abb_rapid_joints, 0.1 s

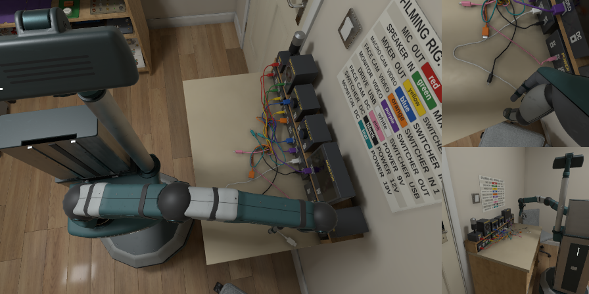R joints -75 56 43 89 -45, 225 567 123, 27 -63 -73, -43 60 -68, 9, tips 15 30 124, 15 64 126, 6 43 74. Torso joints 506. Base. Camera 260 352 996, -37 10 -92, 17 98 4
MoveAbsJ [-75.0,55.9,43.1,89.3,-45.3], vmax, fine, tool0;
g_MoveTo 8.5;
Set_thumb [15.1,30.1,124.1];
Set_index [15.4,63.7,125.5];
Set_middle [6.2,43.5,74.0];
Set_torso [506.2];
Set_base [0.0,0.0,0.0];

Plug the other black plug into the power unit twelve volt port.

MoveAbsJ [-77.4,57.6,41.0,95.1,-65.3], vmax, fine, tool0;
g_MoveTo 8.6;
Set_thumb [14.6,29.8,124.1];
Set_index [15.2,64.3,125.5];
Set_middle [6.1,43.5,74.2];
